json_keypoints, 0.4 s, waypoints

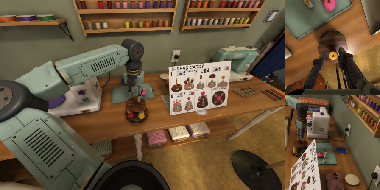R 630 -81 157, 0 0 -100, -53 -85 0, 36. Base. Camera 236 -20 537, 71 -18 -68, -25 -97 0
{"arm": {"points": [630.4, -80.2, 276.8, 645.2, -56.7, 156.7, 615.6, -104.3, 156.9]}, "base": [0.0, 0.0, 0.000]}

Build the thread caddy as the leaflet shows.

{"arm": {"points": [628.9, -79.6, 276.8, 618.6, -53.8, 156.7, 639.9, -105.8, 156.8]}, "base": [-0.1, 0.1, 0.000]}
